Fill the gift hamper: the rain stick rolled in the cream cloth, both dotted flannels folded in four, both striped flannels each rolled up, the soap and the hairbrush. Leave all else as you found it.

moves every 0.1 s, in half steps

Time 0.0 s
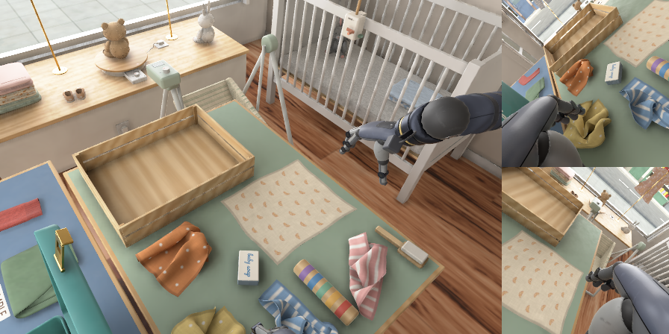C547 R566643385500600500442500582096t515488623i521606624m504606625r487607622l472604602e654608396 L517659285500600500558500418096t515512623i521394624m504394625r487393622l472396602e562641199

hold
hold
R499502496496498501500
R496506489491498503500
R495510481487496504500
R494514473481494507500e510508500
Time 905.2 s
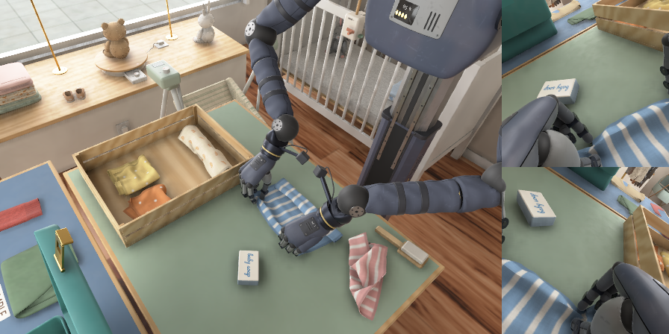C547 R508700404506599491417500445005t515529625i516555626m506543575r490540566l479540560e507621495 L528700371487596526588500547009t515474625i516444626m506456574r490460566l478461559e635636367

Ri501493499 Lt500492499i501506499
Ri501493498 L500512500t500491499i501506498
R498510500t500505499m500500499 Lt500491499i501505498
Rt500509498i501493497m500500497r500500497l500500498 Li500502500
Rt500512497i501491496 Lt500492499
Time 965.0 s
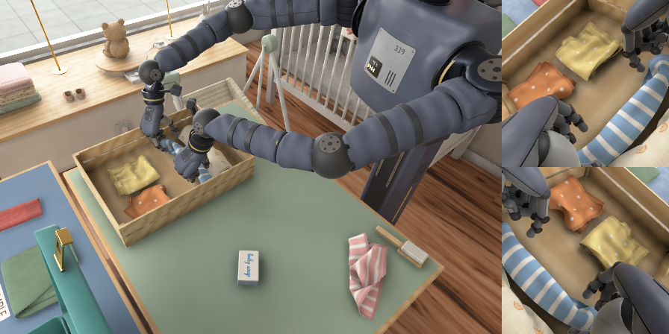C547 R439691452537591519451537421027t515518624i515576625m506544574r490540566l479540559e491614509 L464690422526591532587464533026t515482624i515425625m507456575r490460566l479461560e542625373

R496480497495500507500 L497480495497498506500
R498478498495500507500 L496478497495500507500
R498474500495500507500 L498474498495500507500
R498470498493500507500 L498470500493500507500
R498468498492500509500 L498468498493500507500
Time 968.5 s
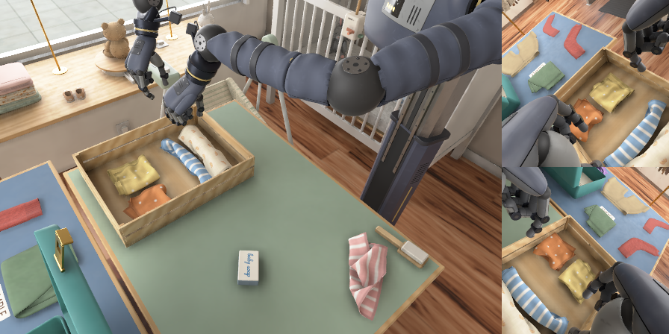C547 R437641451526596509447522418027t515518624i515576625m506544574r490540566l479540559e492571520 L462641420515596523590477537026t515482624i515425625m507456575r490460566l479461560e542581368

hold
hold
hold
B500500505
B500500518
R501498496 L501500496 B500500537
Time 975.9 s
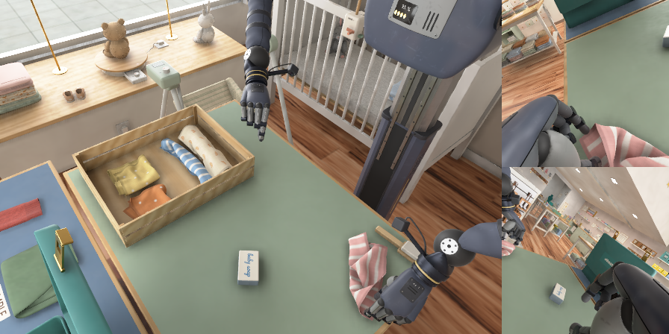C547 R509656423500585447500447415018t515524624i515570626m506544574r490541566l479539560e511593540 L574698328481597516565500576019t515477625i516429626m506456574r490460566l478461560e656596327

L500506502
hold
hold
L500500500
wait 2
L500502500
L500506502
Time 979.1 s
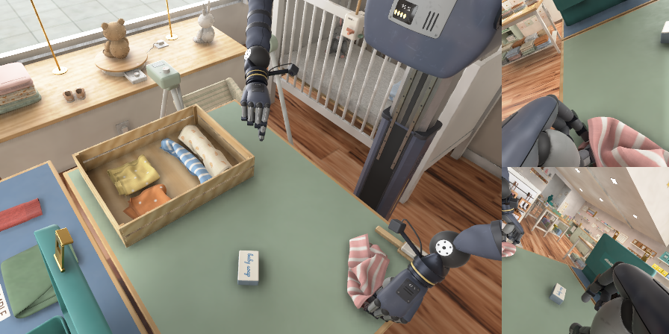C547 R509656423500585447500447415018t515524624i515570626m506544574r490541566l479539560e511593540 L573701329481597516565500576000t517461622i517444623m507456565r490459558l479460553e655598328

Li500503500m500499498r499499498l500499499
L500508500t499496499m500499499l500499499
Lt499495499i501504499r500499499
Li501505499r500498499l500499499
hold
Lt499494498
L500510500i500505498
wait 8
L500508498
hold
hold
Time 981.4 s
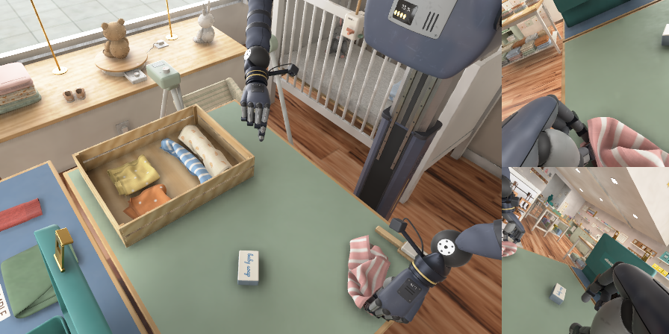C547 R509656423500585447500447415018t515524624i515570626m506544574r490541566l479539560e511593540 L573699328481597516565500576000t517460623i517444624m507455563r490457555l478458551e655597328

L500476498500500498500t499498499i500503499r500500501
L501476496t499497499m500500501r500501501l500500501
L501476496t499496499
L501478496
L501480496r500500501
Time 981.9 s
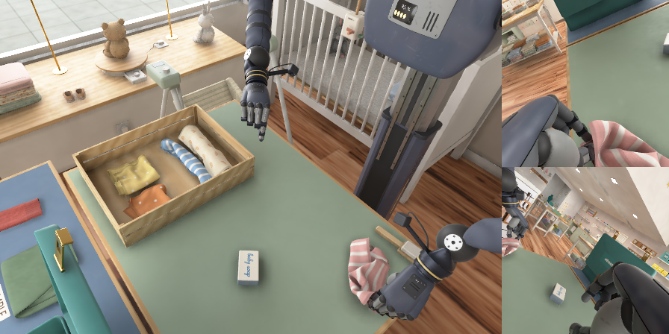C547 R509656423500585447500447415018t515524624i515570626m506544574r490541566l479539560e511593540 L573692327482597516565500576000t516460623i516444624m507455564r490458556l478458551e657593326

L500486498m500500501
L500490500
L500494500
hold
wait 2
L500494500498502500500
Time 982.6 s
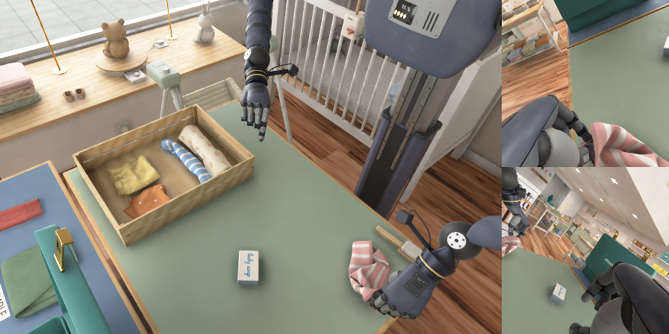C547 R509656423500585447500447415018t515524624i515570626m506544574r490541566l479539560e511593540 L573690327482597516565500576000t516460623i516444624m507455564r490457557l478458552e658591326

L500490502
L498484502
L497478504498502498500
L495470505496502497500
L495468505496502499500
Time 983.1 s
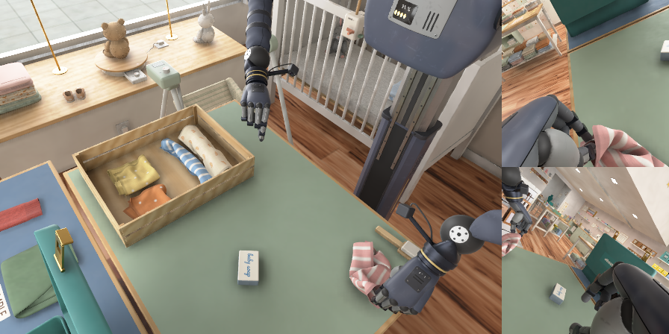C547 R509656423500585447500447415018t515524624i515570626m506544574r490541566l479539560e511593540 L573685328483598514566500575000t516460623i516444624m507455564r490457557l478458552e659589325

L493464507496504499500e501480492
L492464509496504497500
L492462511496504497500
L492462511496504499500
L490460511496504499500
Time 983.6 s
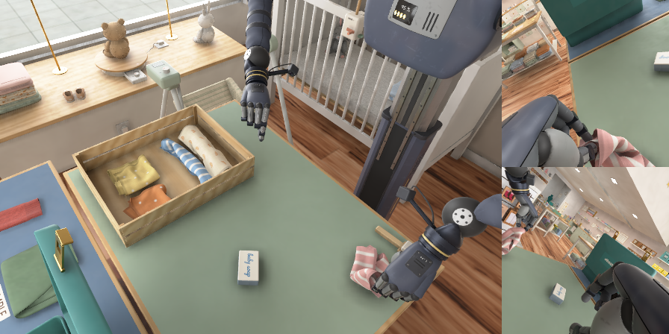C547 R509656423500585447500447415018t515524624i515570626m506544574r490541566l479539560e511593540 L571676330485598511569502573000t516460623i516444624m507455564r490457557l478458552e660584323

L490458511496504499500
L488456512496504499500
L486454514494506497500
L483450515494506497500
L479448517494506499500
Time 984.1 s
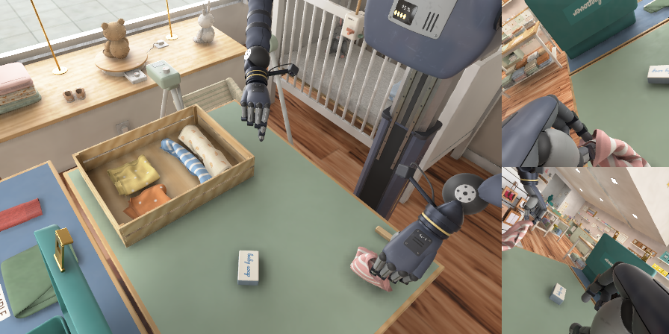C547 R509656423500585447500447415018t515524624i515570626m506544574r490541566l479539560e511593540 L568665333487599508572504570000t516460623i516444624m507455564r490457557l478458552e660581322

L477446518494506499500e487486492
L474446520494506499500e482484489
L472444520494506499500
L472446522494506499500
L470444521494506499500
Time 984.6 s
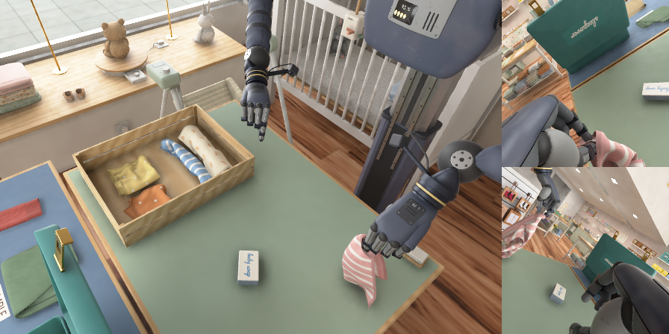C547 R509656423500585447500447415018t515524624i515570626m506544574r490541566l479539560e511593540 L561649338488599502576508565000t516460623i516444624m507455564r490457557l478458552e655578320

L470446521494508499500
L470446523494508501500
L470448523496508501500
L468446523496508501500
L466444523494508499500e453484490
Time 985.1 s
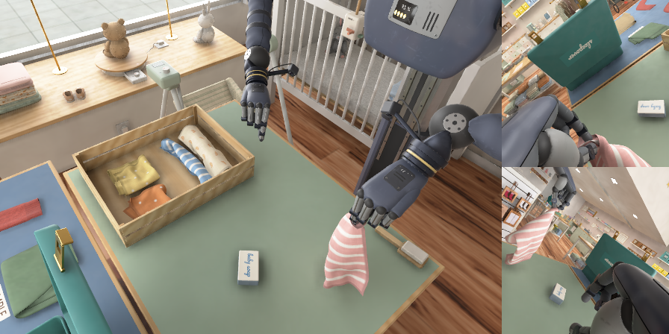C547 R509656423500585447500447415018t515524624i515570626m506544574r490541566l479539560e511593540 L552635344488599498580511559000t516460623i516444624m507455564r490457557l478458552e647576318

L464444524492508501500e449482490
L461444526492508501500
L461446526494508501500
L461450528496510501500
L463460528496510501500
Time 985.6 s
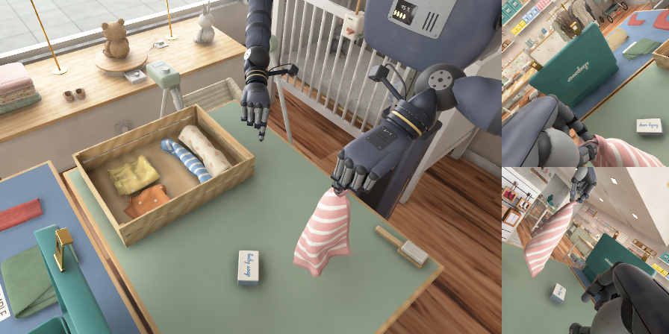C547 R509656423500585447500447415018t515524624i515570626m506544574r490541566l479539560e511593540 L543622350487599493584515553000t516460623i516444624m507455564r490457557l478458552e633572316

L463468528495508503500
L463478530495506503500
L463486530497506504500e448494506
L462490532500508502500
L464490533500506502500
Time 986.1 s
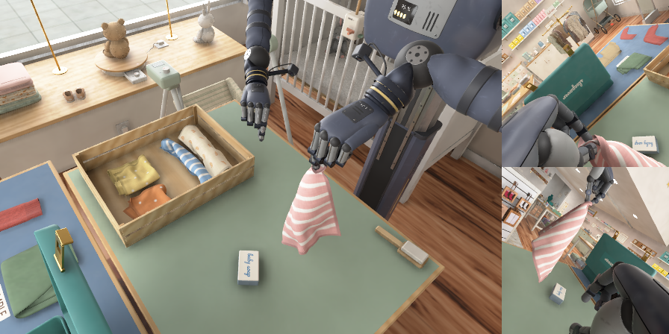C547 R509656423500585447500447415018t515524624i515570626m506544574r490541566l479539560e511593540 L533615358484598491587518546000t516460623i516444624m507455564r490457557l478458552e620571317

L468494533499506504500
L471496530
L476498522500504502500
L483498515
L492500509
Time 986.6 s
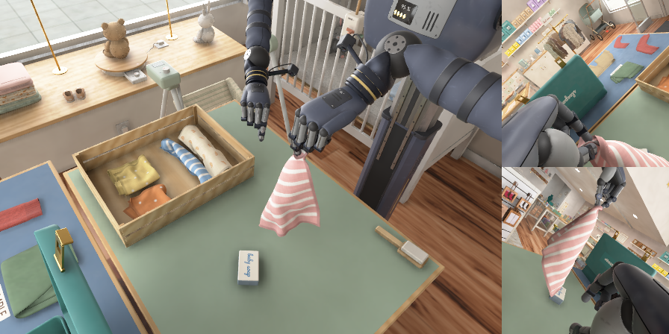C547 R509656423500585447500447415018t515524624i515570626m506544574r490541566l479539560e511593540 L525614365482598491589520542000t516460623i516444624m507455564r490457557l478458552e610572319

L497500504
hold
hold
hold
hold
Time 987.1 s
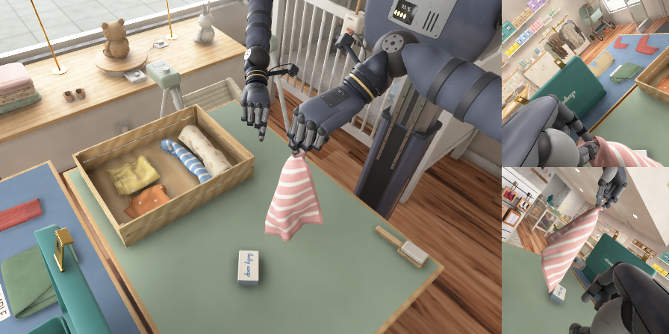C547 R509656423500585447500447415018t515524624i515570626m506544574r490541566l479539560e511593540 L524614366482598491588520542000t516460623i516444624m507455564r490457557l478458552e609572319

hold
hold
hold
hold
hold
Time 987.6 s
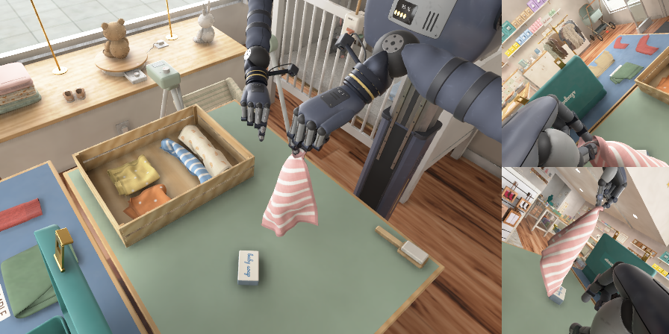C547 R509656423500585447500447415018t515524624i515570626m506544574r490541566l479539560e511593540 L524614366482598491588520542000t516460623i516444624m507455564r490457557l478458552e609572319

hold
hold
hold
hold
hold
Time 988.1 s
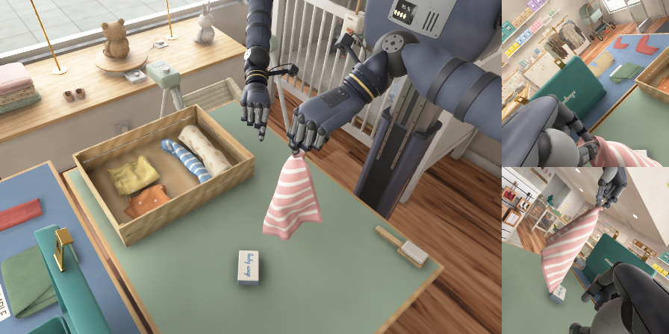C547 R509656423500585447500447415018t515524624i515570626m506544574r490541566l479539560e511593540 L524614366482598491588520542000t516460623i516444624m507455564r490457557l478458552e609572319

hold
hold
hold
hold
hold
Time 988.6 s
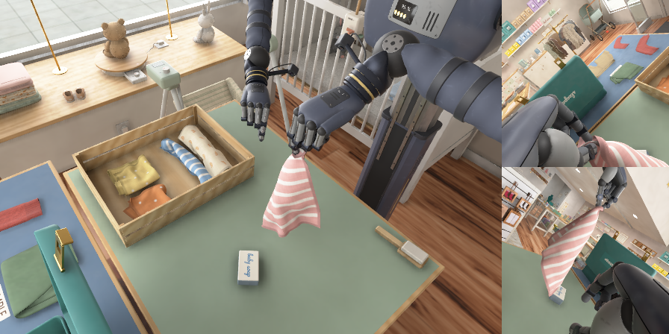C547 R509656423500585447500447415018t515524624i515570626m506544574r490541566l479539560e511593540 L524614366482598491588520542000t516460623i516444624m507455564r490457557l478458552e609572319

hold
hold
hold
hold
hold
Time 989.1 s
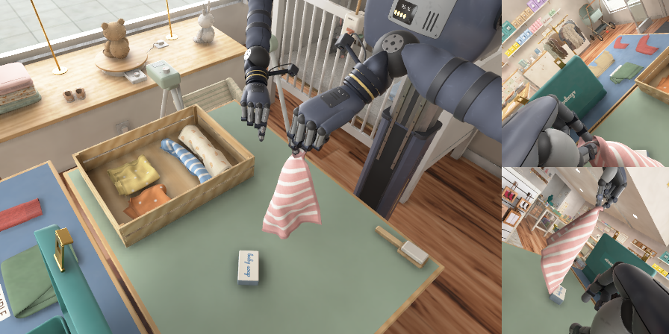C547 R509656423500585447500447415018t515524624i515570626m506544574r490541566l479539560e511593540 L524614366482598491588520542000t516460623i516444624m507455564r490457557l478458552e609572319

hold
hold
hold
hold
hold
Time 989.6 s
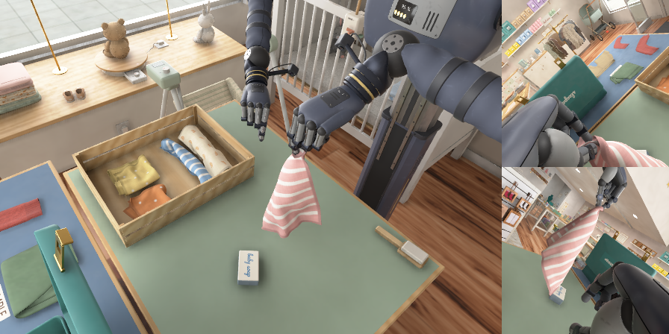C547 R509656423500585447500447415018t515524624i515570626m506544574r490541566l479539560e511593540 L524614366482598491588520542000t516460623i516444624m507455564r490457557l478458552e609572319

hold
hold
Re494496497
hold
Re492492499
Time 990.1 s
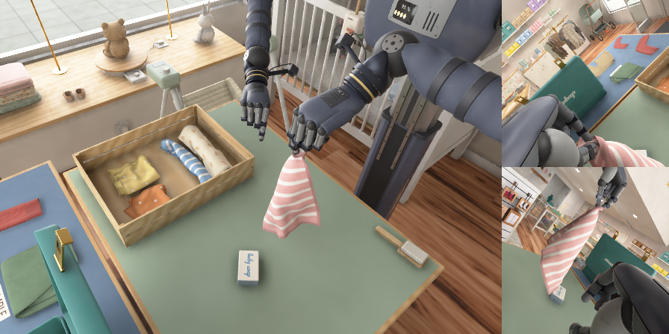C547 R509656423500585447500447415018t515524624i515570626m506544574r490541566l479539560e510592540 L524614366482598491588520542000t516460623i516444624m507455564r490457557l478458552e609572319

hold
Re490492496
hold
Re488490496
hold
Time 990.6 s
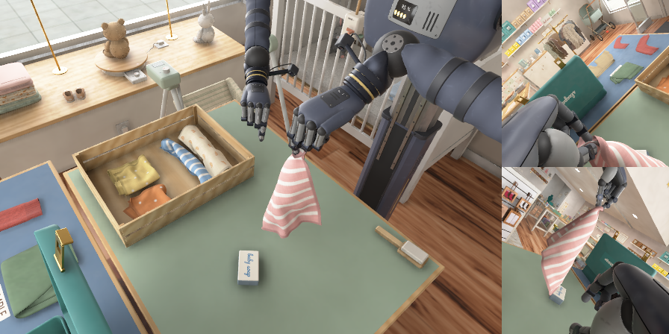C547 R509656423500585447500447415018t515524624i515570626m506544574r490541566l479539560e508591539 L524614366482598491588520542000t516460623i516444624m507455564r490457557l478458552e609572319

Re487488494
hold
Re483486491
Re480482489
Re480482489
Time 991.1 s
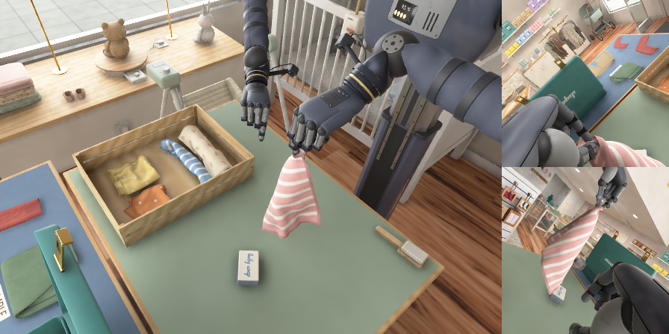C547 R509656423500585447500447415018t515524624i515570626m506544574r490541566l479539560e504587537 L525614366482598491588520542000t516460623i516444624m507455564r490457557l478458552e609572319

Re482484489
Re480484487
R502498498498502500500 L500498500500498500500
R504498499497504495500 L500500500500496500500
R506496499495508491500 L498500500500490500500
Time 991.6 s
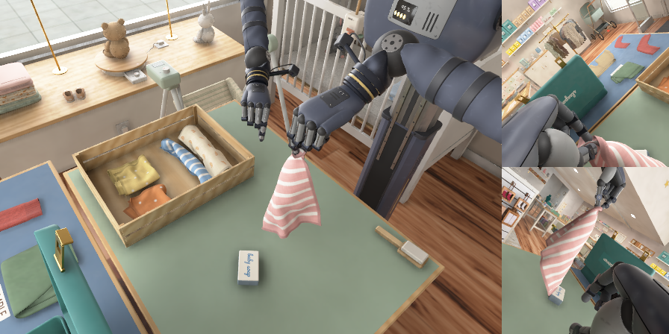C547 R509655423500584446498446416018t515524624i515570626m506544574r490541566l479539560e501585535 L524614366482598491588520543000t516460623i516444624m507455564r490457557l478458552e609572319

R506496499496514489500 L496500501500486500500
R509494497494518487500 L493500503500482500500
R509494497492520487500 L493500503498480500500e468500511
R509494497490520484500 L494500501498478500500
R509494495490522484500 L494500499500478500500
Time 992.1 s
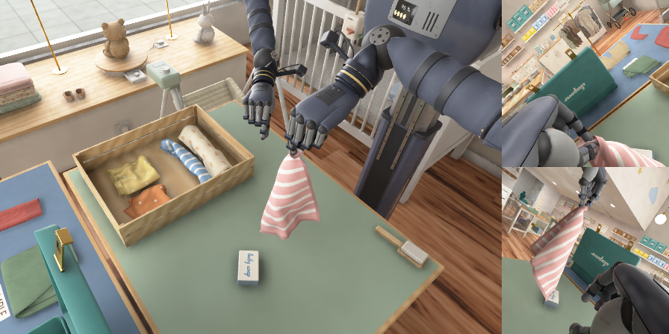C547 R511654422502581441478443421018t515524624i515570626m506544574r490541566l479539560e503587536 L523614366484598487580521557000t516460623i516444624m507455564r490457557l478458552e601573322

R509494495490522484500 L494502501500478500500
R509494495490522484500 L494502501500478500500
R509494493490520484500 L494500501500478500500
R509496493492520485500 L494500501500478500500
R510496491493522483500 L494502501500478500500
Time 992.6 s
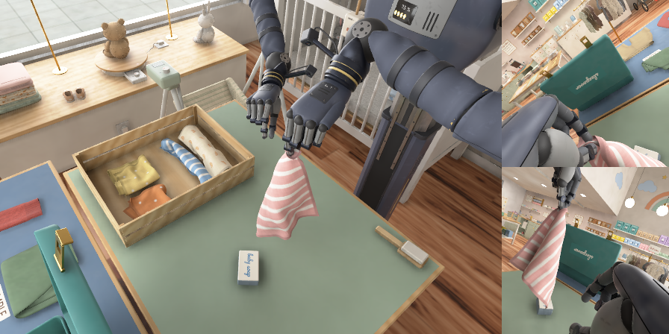C547 R513652421501575434455442432018t515524624i515570626m506544574r490541566l479539560e506592536 L521614366486598485566520572000t516460623i516444624m507455564r490457557l478458552e594576327

R510496491491522482500 L494502501500478500500e471498517
R508496491490522484500 L494500501498478500500
R508496491490520484500 L492500501498478500500e469482515
R510498491490520484500 L493502503500478500500e469474515
R510498491490522484500 L494498501500478500500e471468514
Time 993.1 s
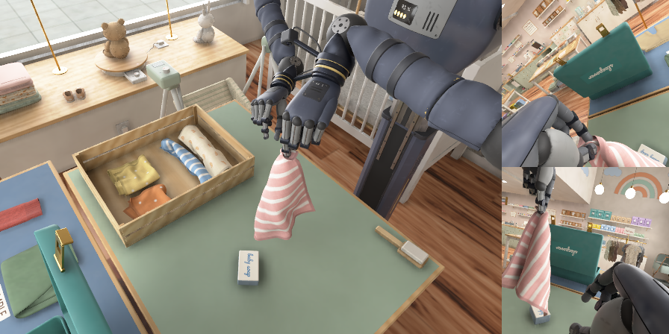C547 R515651418499570428434445448018t515524624i515570626m506544574r490541566l479539560e509599534 L520614366490598482550521584000t516460623i516444624m507455564r490457557l478458552e586573331

R510498489492522485500 L494500501500478500500e473470514
R510498489492522485500 L492500501500478500500e473470516
R510500489490520484500 L492500499500478500500e475480518
R510502489491520482500 L494500501500478500500e474480520
R508502489491522482500 L494500501500478500500e474470520
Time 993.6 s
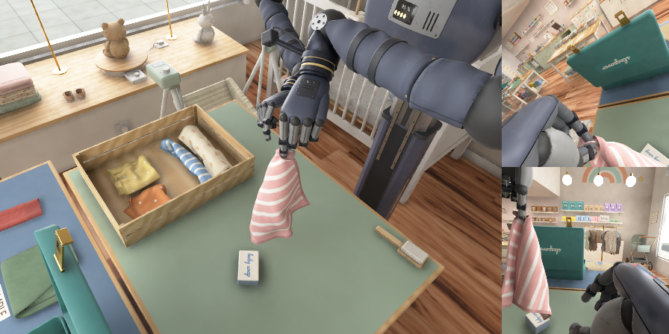C547 R518651415495565424420452465018t515524624i515570626m506544574r490541566l479539560e514607531 L518615366493598481534521592000t516460623i516444624m507455564r490457557l478458552e578566336

R510500487492522485500 L494500501500478500500e477464518
R508500487492522485500 L494500501500478500500e476466520
R507500485490522484500 L494500501500478500500e478470523
R507502485490522484500 L492500501500478500500e480476521
R507502485490520484500 L492500501500478500500e480474523
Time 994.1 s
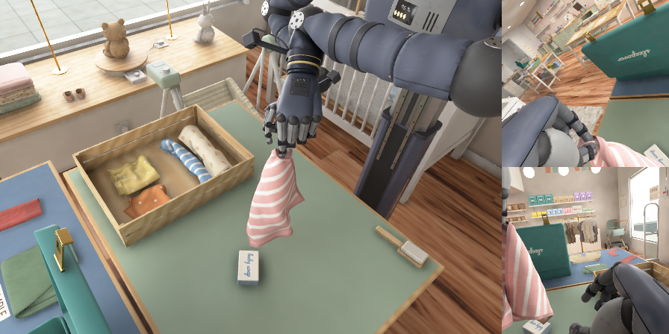C547 R519651412489560420408463486018t515524624i515570626m506544574r490541566l479539560e521617527 L516615366497598479515521597000t516460623i516444624m507455564r490457557l478458552e572558341

R507504483493520483500 L494502501500478498500e482480521
R505502481493522483500 L494500501500480500500e485482520
R505502481490522484500 L494500499500480500500e482484523
R506502479490522484500 L494500499500478500500e484486522
R504504478492520485500 L494500501500478500500e484486524
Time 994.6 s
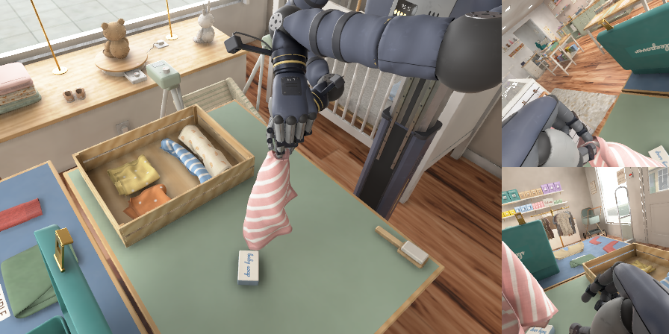C547 R521651406481555419403479509018t515524624i515570626m506544574r490541566l479539560e530627519 L514615366502598479493521598000t515460623i516444624m507455564r490457557l478458552e567553347

R502504478492520485500 L492500501500478500500e484490524
R502504478490522484500 L492500501500478500500e486488522
R502504476491522482500 L494502501500478500500e486492522
R502504474491522482500 L494502499500478500500e486490524
R502504474492522485500 L494500499502478500500
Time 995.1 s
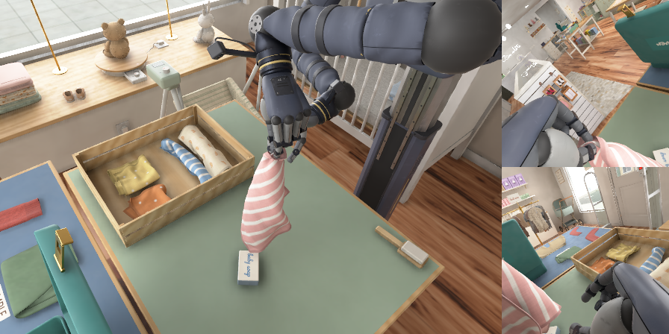C547 R521652401474552419404494527018t515524624i515570626m506544574r490541566l479539560e539634509 L513615366505598480476521595000t515460623i516444624m507455564r490457557l478458552e563551354

R502504474492520485500 L492498499500478500500e488492522
R501506472490520484500 L494500501500478500500e488490524
R500506474490520484500 L494500501500480500500
R502506476492520485500 L494502501500482500500e491498519
R501504480494516489500 L496500499500484500500
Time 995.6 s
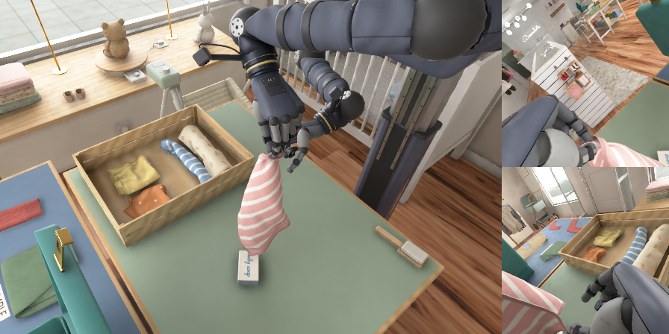C547 R521654394466550420411511544018t515524624i515570626m506544574r490541566l479539560e548639497 L511615366509598482457521588000t515460623i516444624m507455564r490457557l478458552e560550359

R501504484495512491500 L496500499500488500500e493494515
R499502492 L498500500500492500500
R501500496498502498500
L500500502
hold
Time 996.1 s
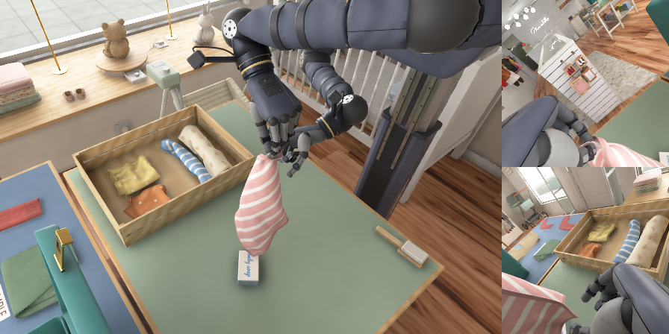C547 R521654391463550421415517550018t515524624i515570626m506544574r490541566l479539560e551640493 L510615366511598482450521584000t515460623i516444624m507455564r490457557l478458552e559549361

R500500500
hold
hold
hold
hold
